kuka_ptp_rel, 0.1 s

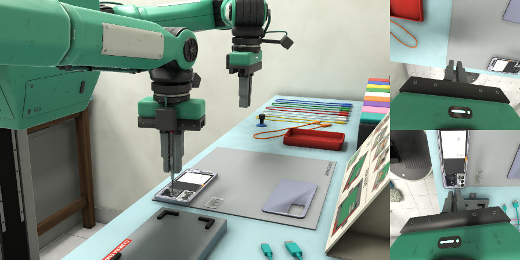R joints 97 38 -100 119 -88 82 161, 482 -122 71, 0 0 -100, 99 17 0, 8. L joints 100 47 -95 114 97 -90 66, 521 198 131, -1 0 -100, -1 -100 0, 8. Torso joints 537. Base. Camera 807 -786 337, -38 89 -26, 92 39 0

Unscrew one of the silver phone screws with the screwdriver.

R: GRIP(0.0)
L: GRIP(9.2)
